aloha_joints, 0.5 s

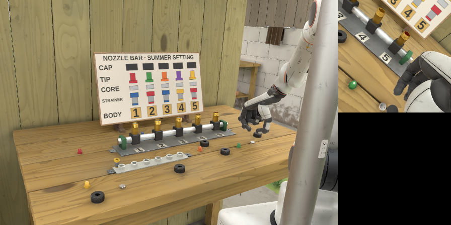R joints 29 12 112 29 48 -92, 573 -168 47, -6 -3 -100, 92 38 -6, 11, tips 24 44 155, 25 90 157, 9 62 105, -14 57 94, -30 55 85. Torso joints 426. Base. Camera -432 534 467, 91 -29 -29, -29 -96 5
[0.511, 0.205, 1.963, 0.498, 0.832, -1.611, 0.08, 0.024, 0.044, 0.155, 0.025, 0.090, 0.157, 0.009, 0.062, 0.105, -0.014, 0.057, 0.094, -0.030, 0.055, 0.085, 0.426, 0.000, 0.000, 0.000]

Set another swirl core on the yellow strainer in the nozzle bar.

[0.506, 0.241, 2.009, 0.584, 0.760, -1.672, 0.07, 0.024, 0.044, 0.155, 0.025, 0.089, 0.157, 0.009, 0.062, 0.105, -0.014, 0.057, 0.094, -0.030, 0.055, 0.084, 0.426, 0.000, 0.000, 0.000]
